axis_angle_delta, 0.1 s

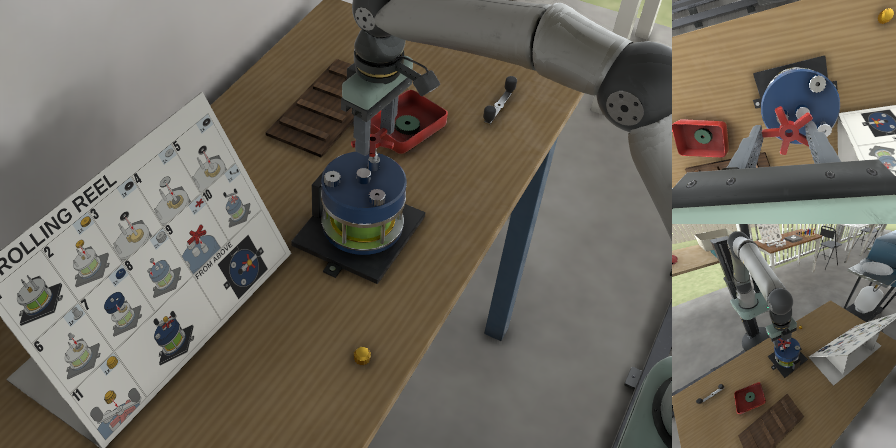R 629 -95 192, 0 0 -100, 15 99 0, 53. Camera 195 784 1056, 34 -59 -74, -87 -50 1

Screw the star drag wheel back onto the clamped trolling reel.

position: 0.1 -0.7 0.0; rotation: -0.04 -0.02 1.00 10.0; gripper: 1.3
